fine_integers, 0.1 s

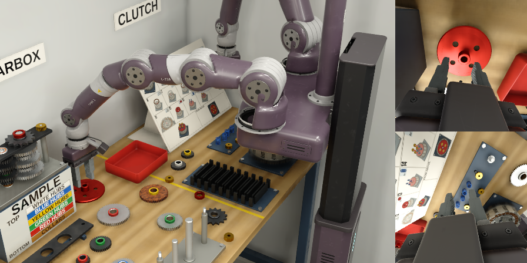R 352 -308 178, 0 -1 -100, -88 -47 1, 30. L 593 255 54, -1 0 -100, -21 -98 0, 45. Base. Camera -301 1381 1019, 36 -79 -50, -91 -41 0
35170,-30758,17786,26885,-16128,5,3001,59276,25470,5414,-31220,3249,107,4468,0,0,0

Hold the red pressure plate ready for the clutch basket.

35201,-30747,17784,26879,-16124,-5,3001,59434,25143,4509,-31221,3251,114,4468,-16,-4,0
